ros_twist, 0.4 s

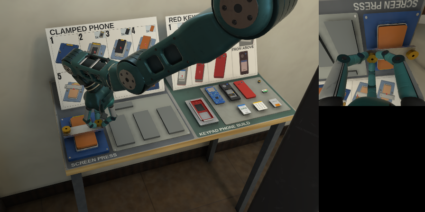R 511 34 45, 7 3 -100, 83 56 8, 22, tips 0 -18 151, 17 10 153, -17 10 152. Base. Camera -151 439 818, 51 -54 -67, -68 -73 7

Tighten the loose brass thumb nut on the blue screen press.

twist: {linear: {x: -0.001, y: 0.012, z: -0.002}, angular: {x: 0.02, y: -0.01, z: -2.23}}
gripper: {position: 0.008}
thumb: {thumb_x: 0.000, thumb_y: 0.000, thumb_z: 0.000}
index: {index_x: -0.002, index_y: 0.000, index_z: -0.002}
middle: {middle_x: 0.001, middle_y: 0.002, middle_z: 0.002}
cmd_vel: {linear: {x: 0.000, y: 0.000}, angular: {z: 0.000}}
